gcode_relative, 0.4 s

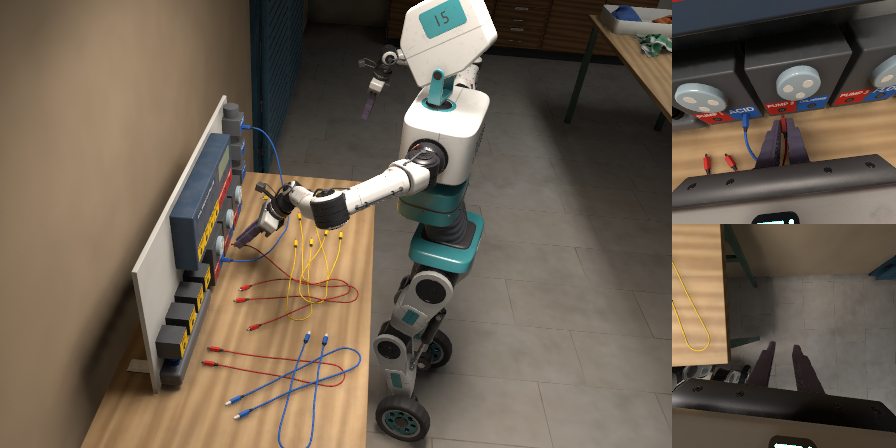R 415 -439 191, 25 2 -97, 10 -100 0, 32. L 552 349 77, 62 18 -76, 28 -96 0, 12. Base. Camera -196 1679 1274, 25 -76 -59, -93 -35 6

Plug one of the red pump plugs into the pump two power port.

T2 G91 G1 X13.9 Y4.3 Z-0.7 A0.0 B0.0 C0.0 S0.2
